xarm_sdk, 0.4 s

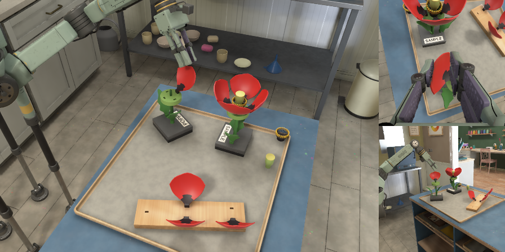R 769 291 264, 55 -22 -81, -17 -97 15, 26. Base. Camera 1169 -475 816, -33 64 -70, 89 46 0
arm.set_servo_cartesian([769.3, 290.8, 264.4, 169.8, -34.6, -4.1])
arm.set_gripper_position(184)
base.move(0.0, 0.0, 0.0)

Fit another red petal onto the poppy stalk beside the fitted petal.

arm.set_servo_cartesian([817.3, 244.5, 266.3, 185.0, -35.1, -5.3])
